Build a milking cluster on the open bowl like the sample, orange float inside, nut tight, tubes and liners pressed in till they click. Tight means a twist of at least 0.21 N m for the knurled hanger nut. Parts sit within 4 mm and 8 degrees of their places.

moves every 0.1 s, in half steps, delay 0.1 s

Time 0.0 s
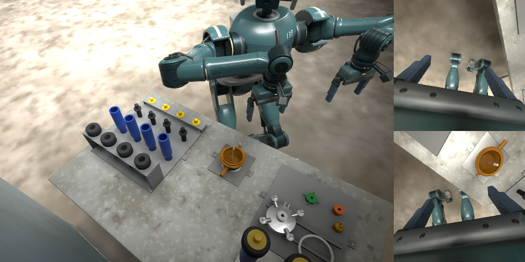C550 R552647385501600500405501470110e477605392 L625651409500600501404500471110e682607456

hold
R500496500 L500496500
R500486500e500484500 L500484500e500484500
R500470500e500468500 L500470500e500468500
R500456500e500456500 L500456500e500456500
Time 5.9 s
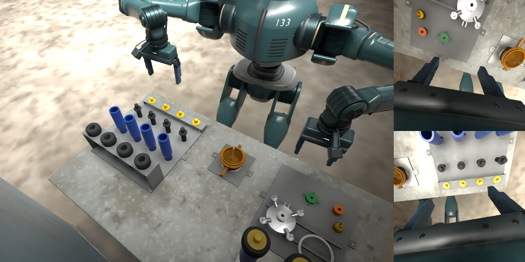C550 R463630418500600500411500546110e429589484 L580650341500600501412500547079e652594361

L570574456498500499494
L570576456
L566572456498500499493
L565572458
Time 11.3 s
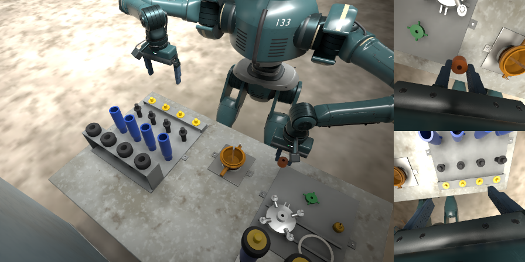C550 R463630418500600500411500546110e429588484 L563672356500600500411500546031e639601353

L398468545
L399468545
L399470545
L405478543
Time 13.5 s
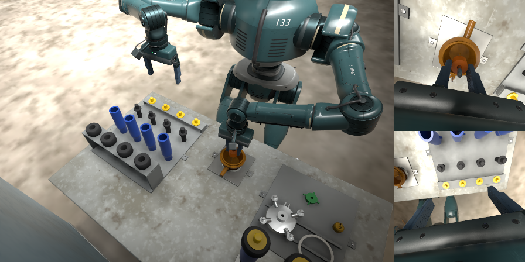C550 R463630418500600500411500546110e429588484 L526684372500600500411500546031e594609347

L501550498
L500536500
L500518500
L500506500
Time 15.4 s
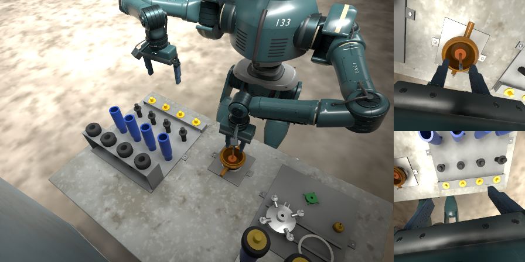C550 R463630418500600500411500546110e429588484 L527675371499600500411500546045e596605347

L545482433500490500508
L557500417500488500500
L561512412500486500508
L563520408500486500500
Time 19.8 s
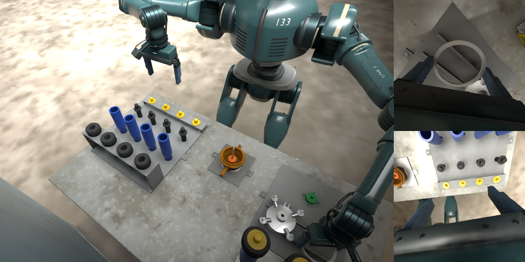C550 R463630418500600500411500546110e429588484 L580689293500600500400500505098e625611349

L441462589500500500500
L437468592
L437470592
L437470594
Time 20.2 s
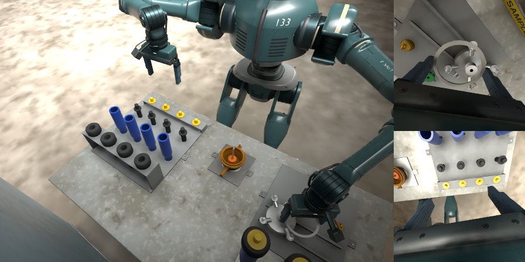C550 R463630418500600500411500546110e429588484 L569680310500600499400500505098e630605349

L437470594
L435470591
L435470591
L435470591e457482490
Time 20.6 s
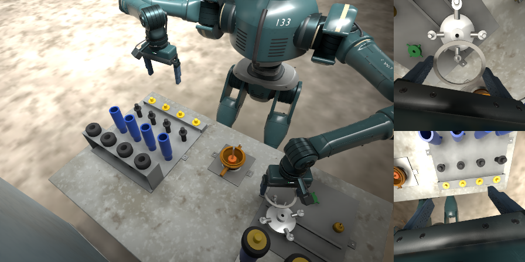C550 R463630418500600500411500546110e429588484 L555674329500600499400500505098e626602348

L437470592
L437474594
L437484594
L435500593
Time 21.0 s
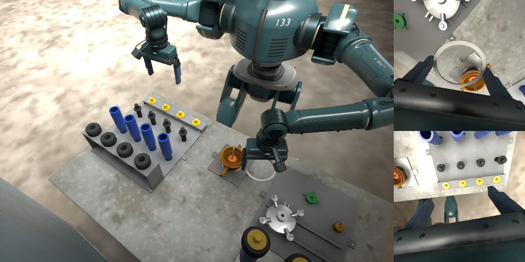C550 R463630418500600500411500546110e429588484 L542668348500600500400500505098e616599346

L439524588
L444548579
L458564559
L472570541
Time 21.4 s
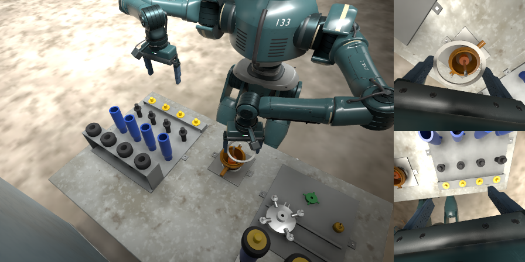C550 R463630418500600500411500546110e429588484 L530672366500600500400500505098e601602346

L486564520
L495552509
L500530500
hold
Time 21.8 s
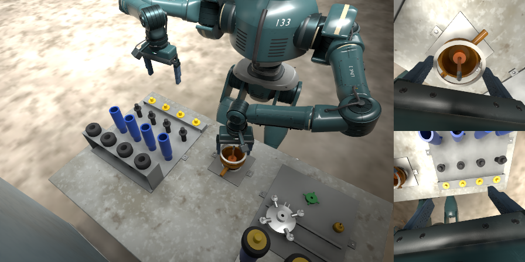C550 R463630418500600500411500546110e429588484 L526685372500600500400500505098e594610348

hold
L500500500
L500502500
L500510500
L500518500
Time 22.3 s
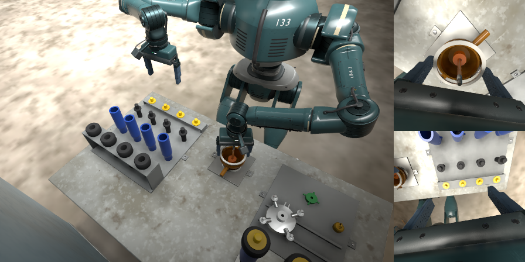C550 R463630418500600500411500546110e429588484 L526686372500600500400500505098e594611348

L499522502
L500520500
L500512500
hold
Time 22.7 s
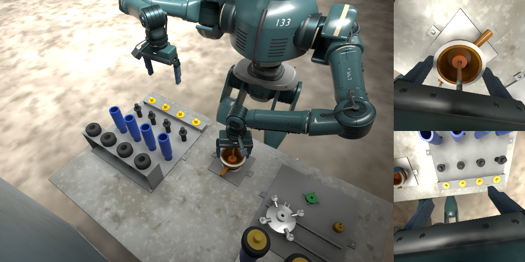C550 R463630418500600500411500546110e429588484 L526690372500600500400500505098e594613348

hold
L500500500
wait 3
L500500500500500500510
hold
hold
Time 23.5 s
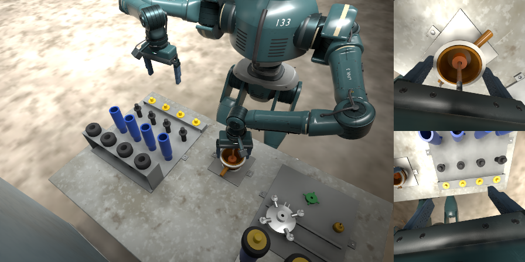C550 R463630418500600500411500546110e429588484 L526690372500600500400500505099e594613348

hold
hold
hold
L501480498
L505460493500502500493
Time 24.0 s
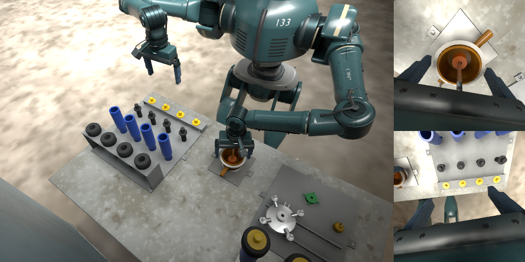C550 R463630418500600500411500546110e429588484 L526690372500600500400500505108e594613348

L517452472500508500500
L532458450500514500485
L545470425500520500500
L554482414500524500489
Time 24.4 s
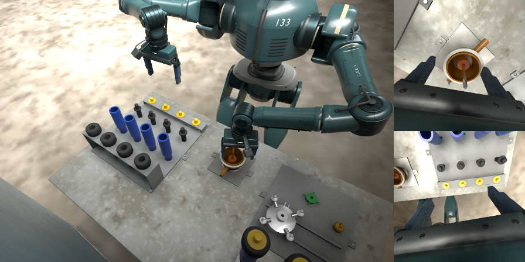C550 R463630418500600500411500546110e429588484 L530681364500600500401500512092e599608347

L558492404501526498500
L558496402501528498489
L558498402498528499500
L560498405498528499489
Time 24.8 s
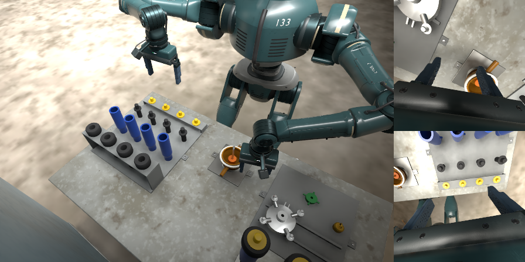C550 R463630418500600500411500546110e429588484 L542680345500600500405500531072e613605346

L560498403500528500500
L557498406500526500491
L553506411498524499500
L546514423498522499500
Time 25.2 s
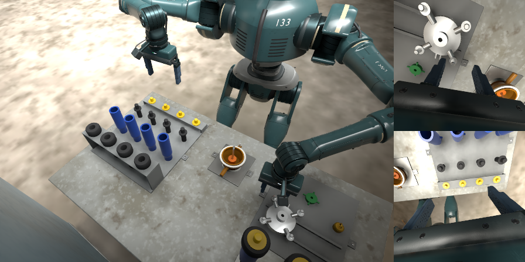C550 R463630418500600500411500546110e429588484 L554679325500600500412500548054e623604348

L534526444500516500500
L521532467500510500500
L509524486
L502508494498502499497
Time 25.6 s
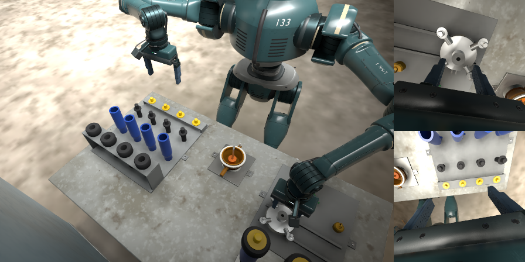C550 R463630418500600500411500546110e429588484 L561685315500600500418500557054e625607348

hold
hold
L499500502
hold
hold
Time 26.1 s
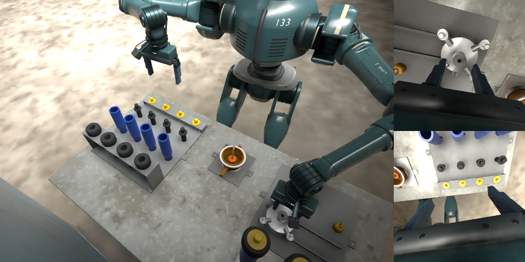C550 R463630418500600500411500546110e429588484 L561685315500600500418500557051e624607348

hold
L500514500
L500526500500500500494
L500534500e488508498
L499534497500500500492
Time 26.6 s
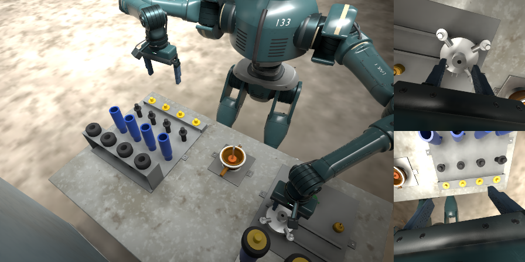C550 R463630418500600500411500546110e429588484 L561688315500600500418500557049e624608348

L499534497
L500530500
L502518501
hold
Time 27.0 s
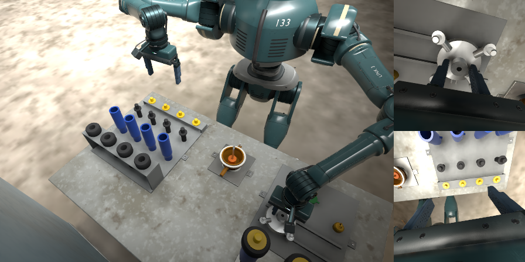C550 R463630418500600500411500546110e429588484 L561694315500600500418500557041e622610348

L500500500
L500500500500500500482
hold
hold
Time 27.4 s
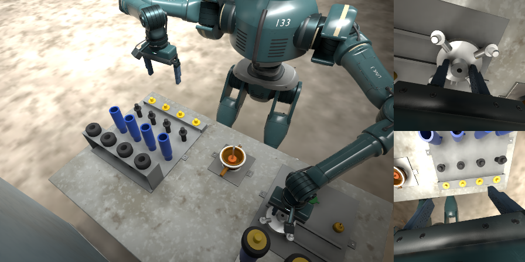C550 R463630418500600500411500546110e429588484 L561695315500600500418500557036e622611348

hold
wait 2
L500476500
L499452504
L491434514
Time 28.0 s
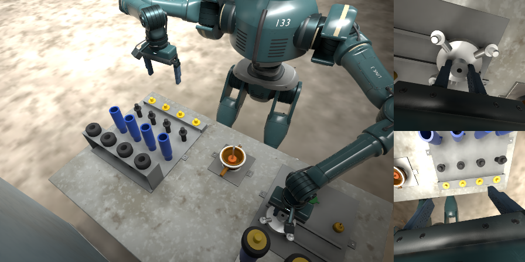C550 R463630418500600500411500546110e429588484 L561694315500600500418500557031e622610348

L480432531
L465436553
L456444571
L452454582
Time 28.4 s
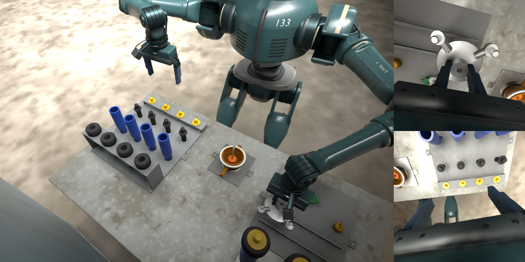C550 R463630418500600500411500546110e429588484 L557681321500600500418500557031e624604348

L448458585
L446462586
L447462589500498500500
L447462589e455476496
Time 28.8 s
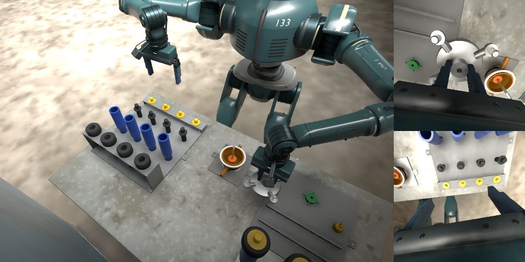C550 R463630418500600500411500546110e429588484 L546672338500600499418501557031e619601347

L448462587
L446464586
L448466585
L452474580
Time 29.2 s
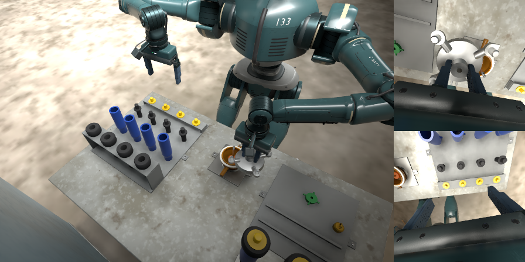C550 R463630418500600500411500546110e429588484 L535665356500600499417501556031e609597346

L459486570499500502500
L468506550
L481518527
L494516511
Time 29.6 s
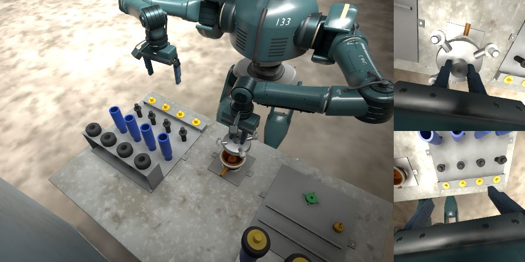C550 R463630418500600500411500546110e429588484 L526662370500600498417501556031e597596346

L499506504
hold
hold
L500510500
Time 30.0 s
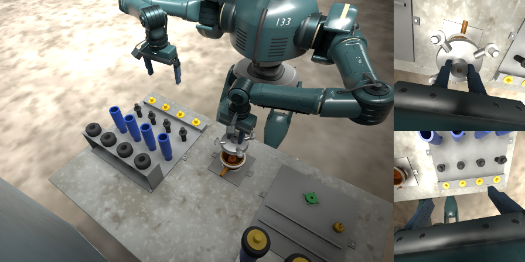C550 R463630418500600500411500546110e429588484 L526664372500600499417500556031e596597347

L500520500501500498500
L500522500
L500520500
L500528500
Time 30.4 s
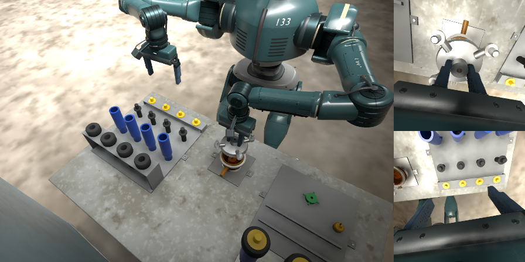C550 R463630418500600500411500546110e429588484 L525668372501600499417501556031e595599347

L500538500
L500546500
L500548500
L500542500
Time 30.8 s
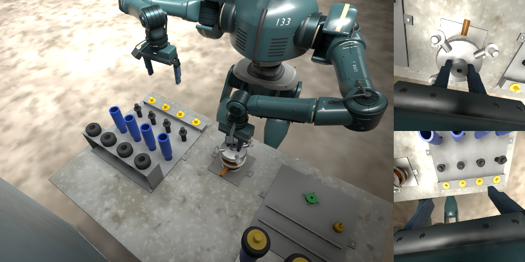C550 R463630418500600500411500546110e429588484 L526677372501600499417501556031e594603347

L500534500
L501524498
L500518500
L500510500
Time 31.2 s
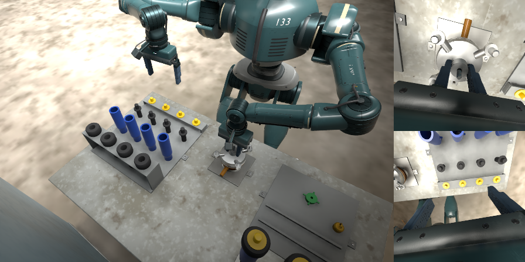C550 R463630418500600500411500546110e429588484 L526684372500600499417501556031e594608347

hold
L502504501500500500500
hold
L500498500
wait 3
L500500500500500500511
hold
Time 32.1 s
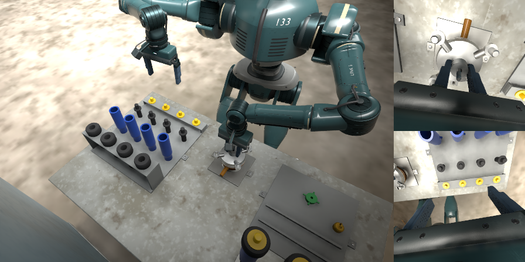C550 R463630418500600500411500546110e429588484 L525684372500600499417500556031e594608347

hold
hold
hold
hold
L500476500
